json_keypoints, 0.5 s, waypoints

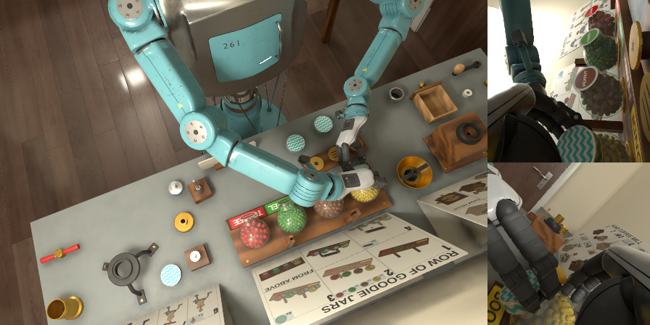R 566 150 934, 8 37 -92, 19 90 38, 45, tips 15 18 124, 21 77 125, 4 79 125. L 515 164 924, 89 0 -45, -26 82 -51, 49, tips 15 -14 124, 22 -78 125, 4 -78 125. Base. Camera 716 -198 1853, -34 8 -94, 37 93 -6
{"right": {"points": [555.9, 104.8, 1044.7, 559.6, 120.4, 921.4, 572.0, 179.1, 946.3], "thumb": [15.1, 18.0, 124.1], "index": [21.2, 76.9, 125.3], "middle": [3.6, 79.0, 125.4]}, "left": {"points": [407.9, 163.4, 978.3, 505.8, 192.2, 906.4, 524.0, 135.5, 941.7], "thumb": [14.9, -13.5, 124.3], "index": [21.7, -77.7, 125.4], "middle": [3.8, -77.9, 125.2]}, "base": [0.0, 0.0, 0.000]}

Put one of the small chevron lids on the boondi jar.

{"right": {"points": [555.6, 105.4, 1040.8, 558.7, 120.2, 917.5, 571.1, 178.6, 941.6], "thumb": [15.0, 17.1, 124.4], "index": [21.3, 76.0, 125.5], "middle": [3.7, 78.3, 125.5]}, "left": {"points": [410.3, 162.5, 978.3, 510.1, 187.1, 910.6, 523.8, 140.8, 935.8], "thumb": [15.3, -34.5, 120.5], "index": [20.4, -64.5, 123.4], "middle": [4.7, -69.5, 123.2]}}
